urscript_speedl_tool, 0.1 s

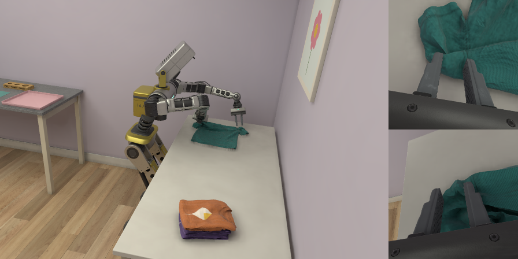R 116 908 2173, 0 58 82, 98 15 -11, 28. L 416 905 2143, 16 86 -49, -96 24 11, 28. Base. Camera 1735, 3 41 91, 100 -8 0

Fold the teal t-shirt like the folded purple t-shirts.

speedl(in_tool([0.026, -0.009, -0.021, -0.01, -0.11, 0.04]), a=5) # right
rq_move(190) # right
speedl(in_tool([0.006, -0.001, -0.034, -0.01, -0.09, -0.08]), a=5) # left
rq_move(190) # left
set_base([0.000, 0.000, 0.00])
